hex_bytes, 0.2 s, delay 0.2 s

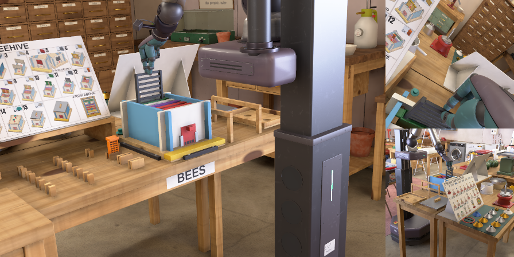R -165 259 1626, -7 100 6, -58 -9 81, 0, tips 15 36 124, 16 52 126, 6 45 63, -10 43 56, -22 42 51. Base. Camera 501, -1 28 96, 100 5 0

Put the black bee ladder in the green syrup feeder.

7F17DB96C7FA817801FFF800800800800800800800800800800800800800800800800800800
